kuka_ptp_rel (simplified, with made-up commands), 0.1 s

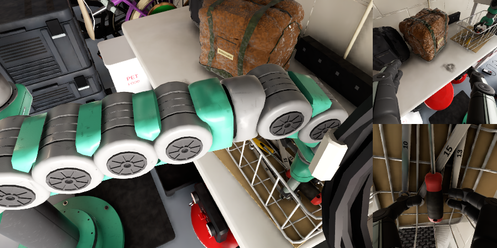R joints 10 27 -4 1 1 28 -22, 887 -261 791, 15 -1 -99, 92 36 14, 46, tips 0 -32 129, 12 31 131, -12 31 131. L joints 37 -1 25 35 -4 4 18, 538 328 1070, 78 -26 -57, -40 -91 -13, 126, tips 0 75 145, 12 -74 147, -12 -74 147. Camera 571 -488 1385, 10 64 -76, 97 -22 -5

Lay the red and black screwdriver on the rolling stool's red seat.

R: PTP_REL {A1 0.03, A2 -0.05, A3 0.00, A4 0.09, A5 0.03, A6 -0.07, A7 -0.04}
R: GRIP(46.0)
